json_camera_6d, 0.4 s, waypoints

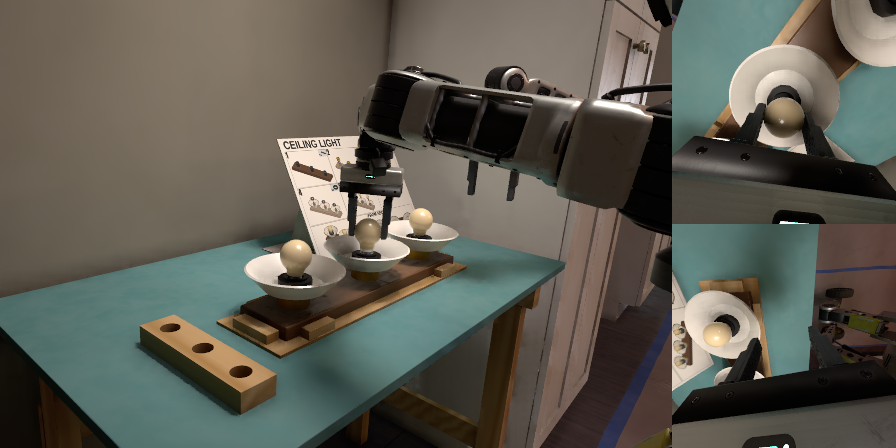R 309 -65 986, -6 97 25, 86 18 -48, 66. L 61 13 932, -6 97 25, -98 -11 19, 50. Base. Camera 367, 6 -97 -25
{"right": {"position": [0.309, -0.065, 0.986], "rotation": [0.509, -0.189, 0.840, 0.859, 0.176, -0.481], "gripper": 0.066}, "left": {"position": [0.061, 0.013, 0.932], "rotation": [-0.208, 0.238, -0.949, -0.976, -0.107, 0.187], "gripper": 0.050}, "base": [0.000, 0.000, 0.000]}

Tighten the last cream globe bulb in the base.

{"right": {"position": [0.309, -0.065, 0.986], "rotation": [0.509, -0.189, 0.840, 0.859, 0.176, -0.481], "gripper": 0.066}, "left": {"position": [0.061, 0.013, 0.932], "rotation": [-0.908, 0.058, -0.415, -0.416, -0.249, 0.875], "gripper": 0.042}, "base": [0.000, 0.000, 0.000]}
